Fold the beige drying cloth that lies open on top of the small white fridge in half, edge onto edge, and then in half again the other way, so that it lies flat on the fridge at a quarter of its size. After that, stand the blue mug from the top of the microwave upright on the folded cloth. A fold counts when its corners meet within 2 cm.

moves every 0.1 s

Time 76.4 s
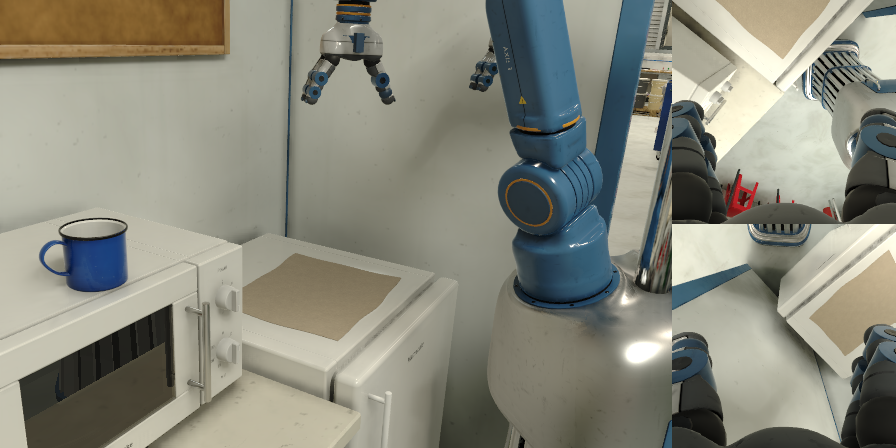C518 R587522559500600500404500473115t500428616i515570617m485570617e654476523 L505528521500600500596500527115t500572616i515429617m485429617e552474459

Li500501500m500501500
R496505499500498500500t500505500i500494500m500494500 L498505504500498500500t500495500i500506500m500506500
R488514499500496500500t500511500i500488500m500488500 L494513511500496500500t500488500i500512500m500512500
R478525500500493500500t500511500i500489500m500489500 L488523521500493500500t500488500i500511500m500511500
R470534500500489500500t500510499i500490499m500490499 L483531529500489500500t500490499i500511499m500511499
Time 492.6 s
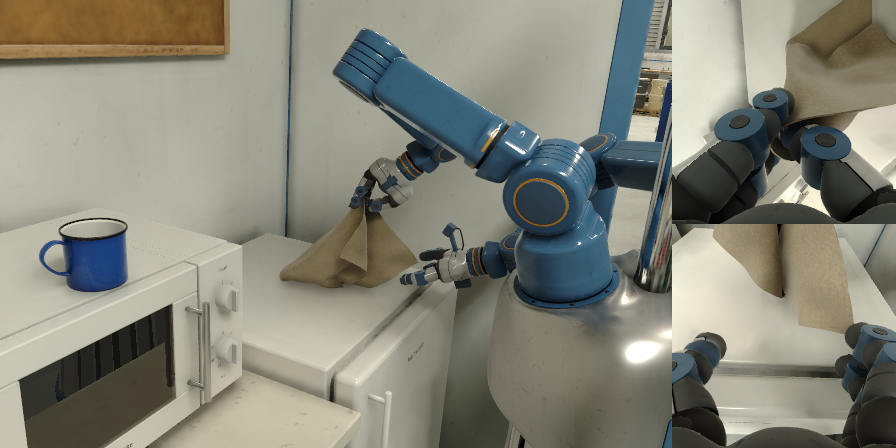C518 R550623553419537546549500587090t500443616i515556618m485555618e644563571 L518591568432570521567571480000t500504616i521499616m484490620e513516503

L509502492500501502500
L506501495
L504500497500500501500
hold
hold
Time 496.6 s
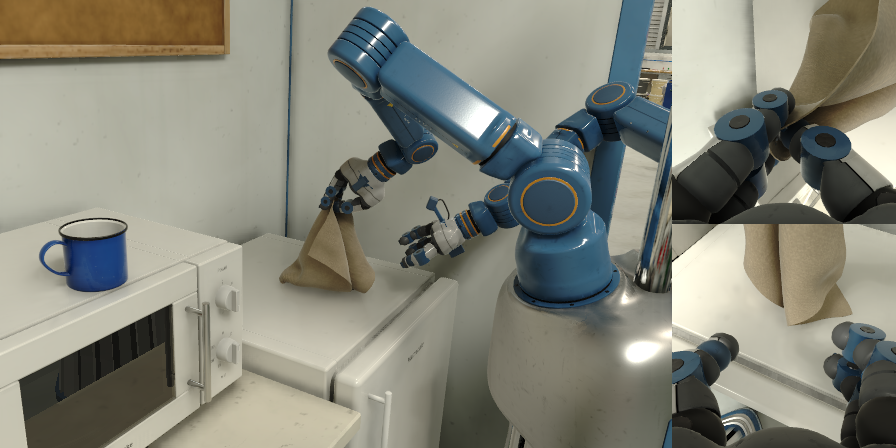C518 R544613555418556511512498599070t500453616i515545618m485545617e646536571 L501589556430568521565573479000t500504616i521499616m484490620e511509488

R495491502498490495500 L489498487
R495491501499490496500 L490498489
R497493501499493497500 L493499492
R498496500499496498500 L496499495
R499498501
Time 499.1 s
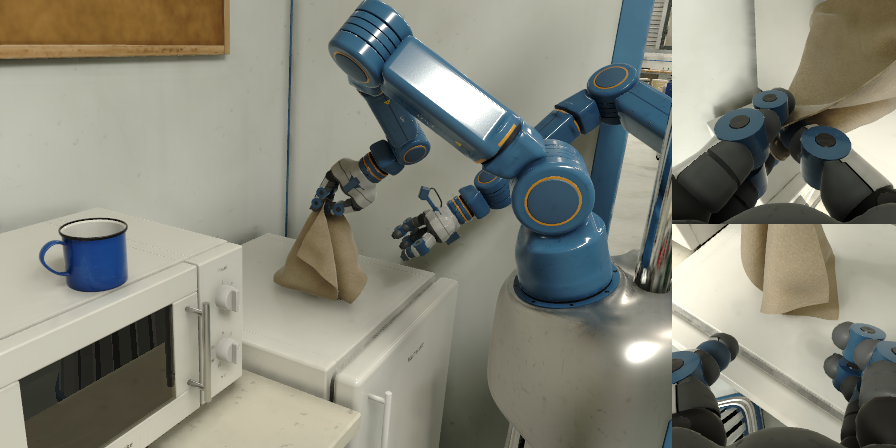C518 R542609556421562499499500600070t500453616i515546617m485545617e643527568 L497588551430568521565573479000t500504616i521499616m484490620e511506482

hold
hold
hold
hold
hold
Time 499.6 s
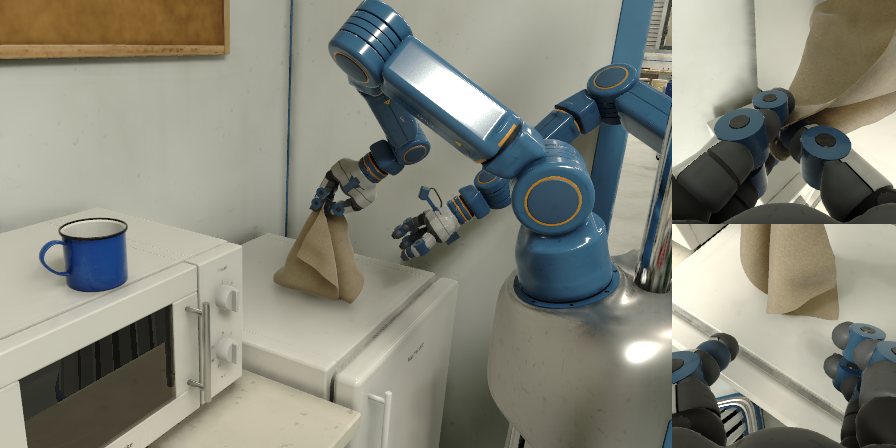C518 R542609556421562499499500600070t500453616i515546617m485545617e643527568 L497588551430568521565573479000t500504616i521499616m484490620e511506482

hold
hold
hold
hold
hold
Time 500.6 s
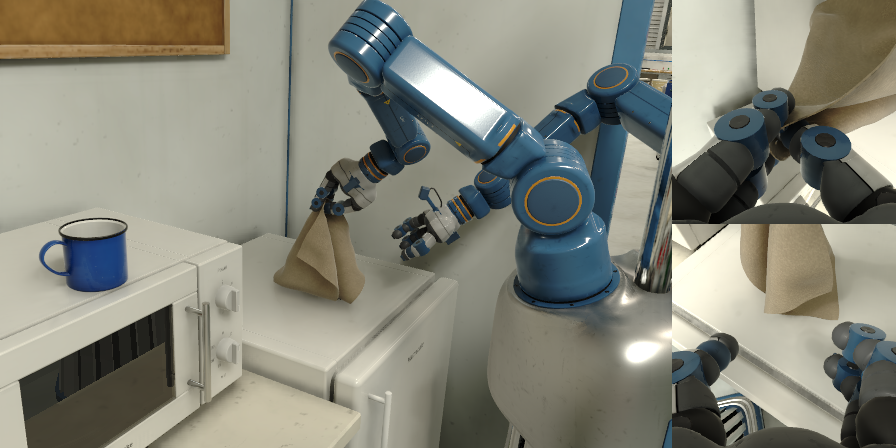C518 R542609556421562499499500600070t500453616i515546617m485545617e643527568 L497588551430568521565573479000t500504616i521499616m484490620e511506482

hold
hold
hold
hold
hold
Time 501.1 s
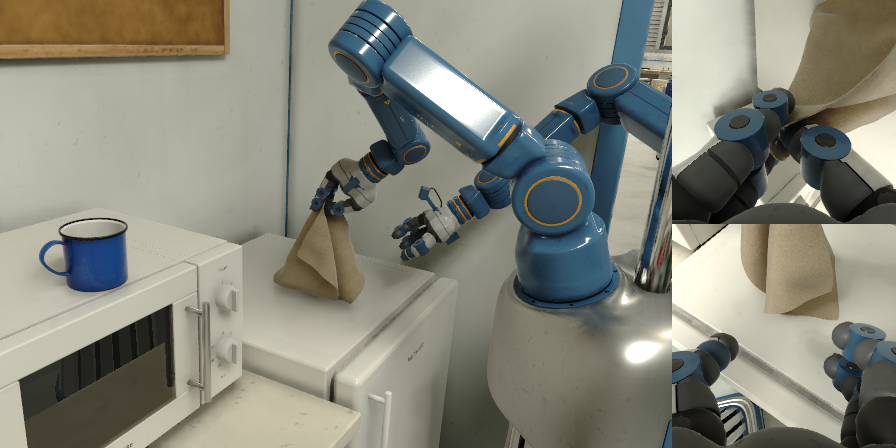C518 R542609556421562499499500600070t500453616i515546617m485545617e643527568 L497588551430568521565573479000t500504616i521499616m484490620e511506482

hold
hold
hold
hold
hold
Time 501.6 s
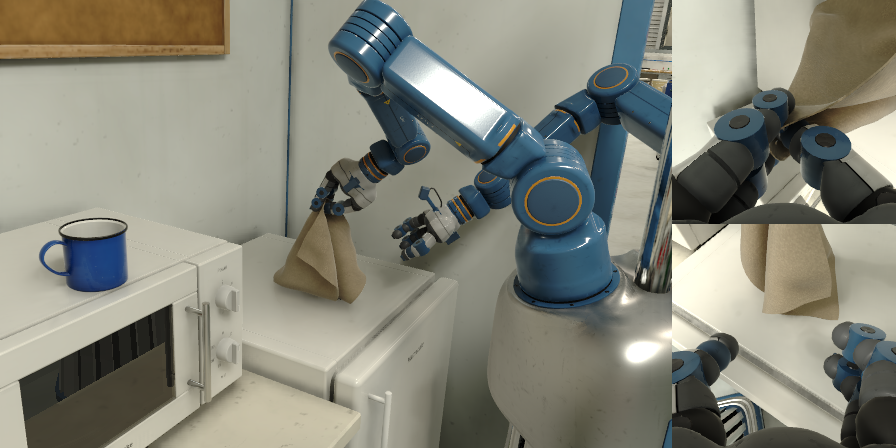C518 R542609556421562499499500600070t500453616i515546617m485545617e643527568 L497588551430568521565573479000t500504616i521499616m484490620e511506482

hold
hold
hold
hold
hold
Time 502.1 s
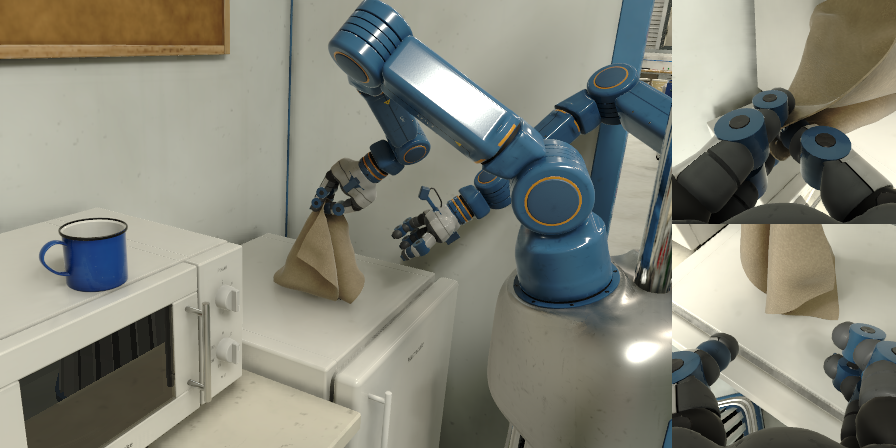C518 R542609556421562499499500600070t500453616i515546617m485545617e643527568 L497588551430568521565573479000t500504616i521499616m484490620e511506482

R502500499 L501500499
R504501497 L503500497
R508501494 L505501495501501501500
R511501492 L507501493
R512501491 L509502492
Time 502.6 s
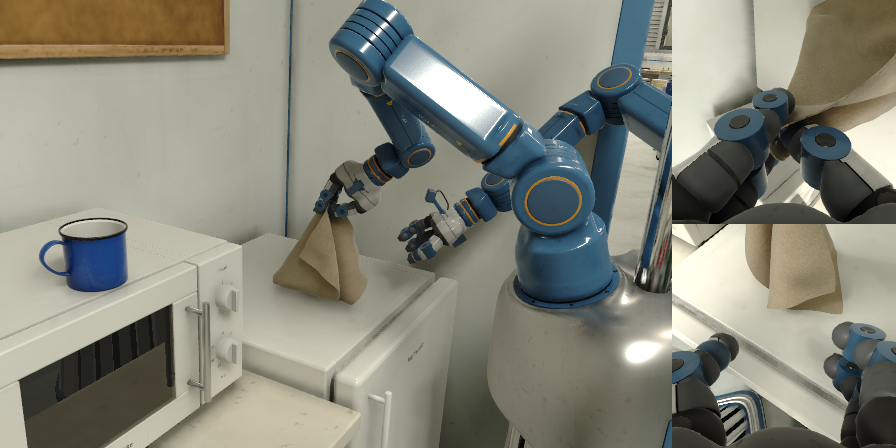C518 R546610553421562500499500600070t500453616i515546617m485545617e646527568 L500589549430568522564574479000t500504616i521499616m484490620e511506481

R512501492 L509502491500500501500
R512501492 L509502491
R512501492 L509502491500500501500
R511501491 L509502491501500501500
R511501491 L509502491501499501500e498504502
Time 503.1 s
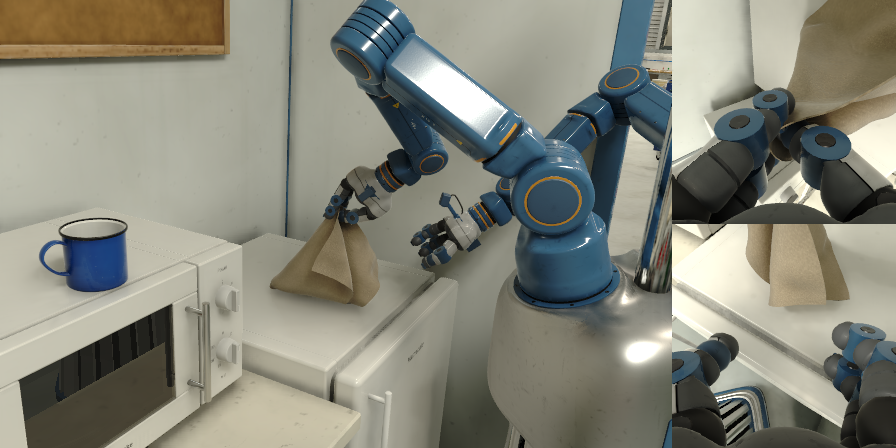C518 R552611549421562500499500600070t500453616i515546617m485545617e650527569 L505590545428566523563575480000t500504616i521499616m484490620e512505482

R509501493 L509503491500500501500
R505501496 L509503492500500501500
R502500498 L509502492500500501500
L508502493500500501500
L505502494
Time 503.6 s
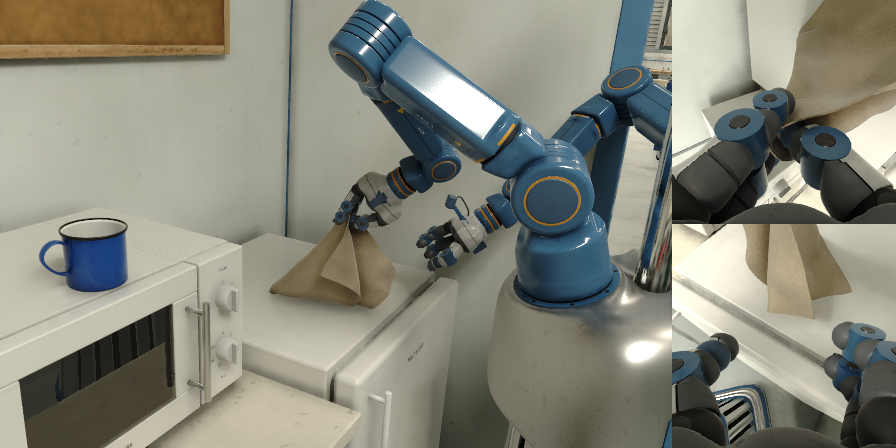C518 R554611548421562500499500600070t500453616i515546617m485545617e652527570 L510592541427565523562576480000t500504616i521499616m484490620e511506483

L503501496500500501500
hold
hold
hold
hold
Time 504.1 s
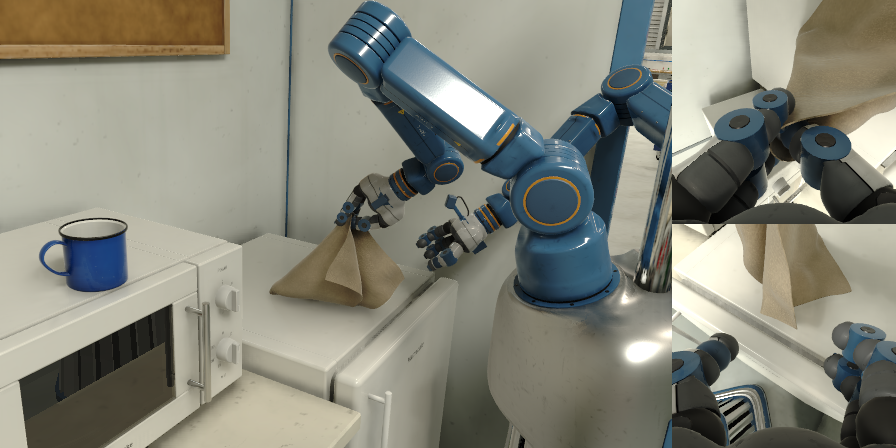C518 R554611548421562499499500600070t500453616i515546617m485545617e652527570 L510592540427564523561577480000t500504616i521499616m484490620e511507484

hold
hold
hold
hold
hold
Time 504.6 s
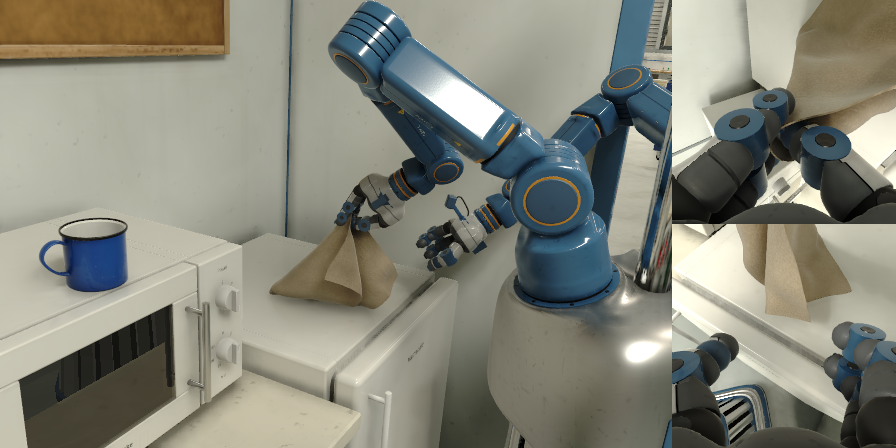C518 R554611548421562499499500600070t500453616i515546617m485545617e652527570 L510592540427564523561577480000t500504616i521499616m484490620e511507484

hold
hold
hold
hold
hold
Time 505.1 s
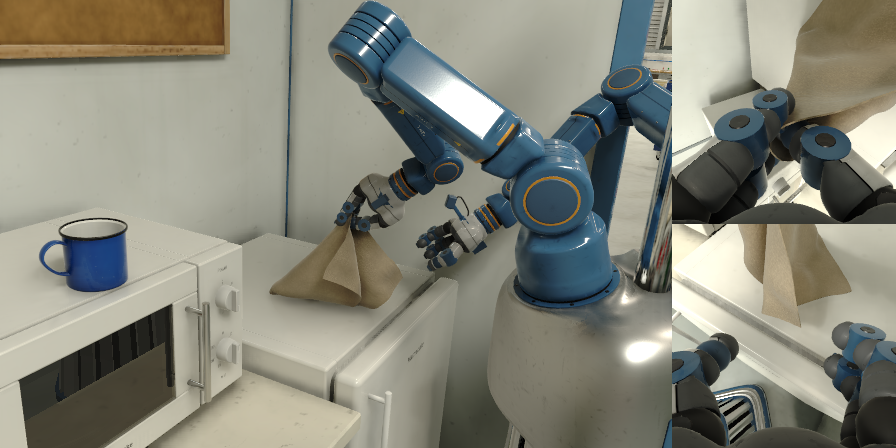C518 R554611548421562499499500600070t500453616i515546617m485545617e652527570 L510592540427564523561577480000t500504616i521499616m484490620e511507484

hold
hold
hold
hold
hold
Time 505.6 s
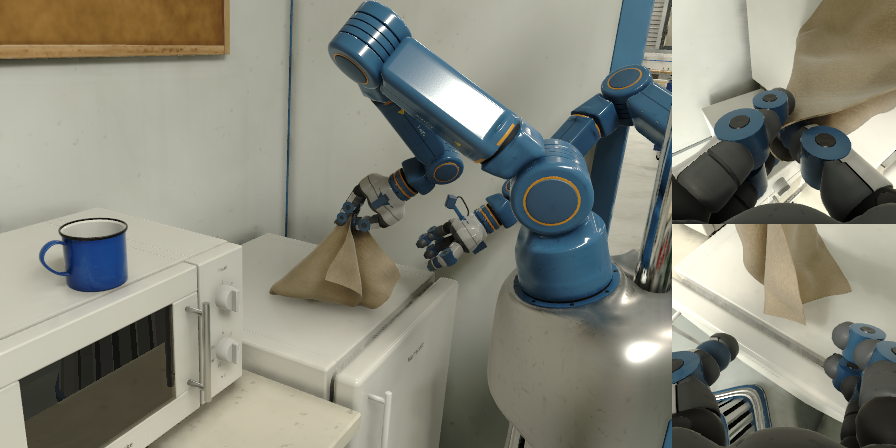C518 R554611548421562499499500600070t500453616i515546617m485545617e652527570 L510592540427564523561577480000t500504616i521499616m484490620e511507484

hold
hold
hold
hold
hold
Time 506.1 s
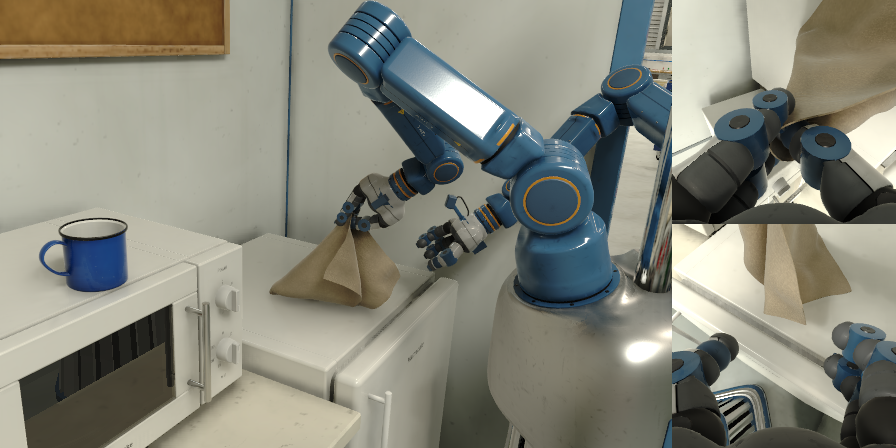C518 R554611548421562499499500600070t500453616i515546617m485545617e652527570 L510592540427564523561577480000t500504616i521499616m484490620e511507484

hold
hold
hold
hold
hold
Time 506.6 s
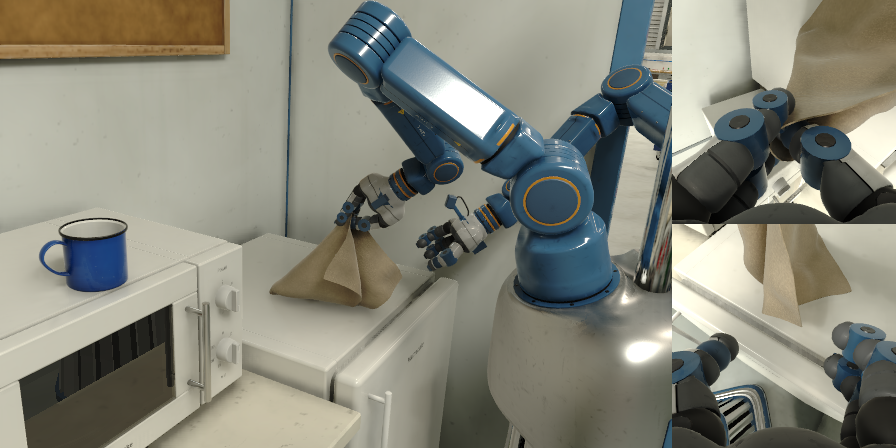C518 R554611548421562499499500600070t500453616i515546617m485545617e652527570 L510592540427564523561577480000t500504616i521499616m484490620e511507484

hold
hold
hold
hold
hold
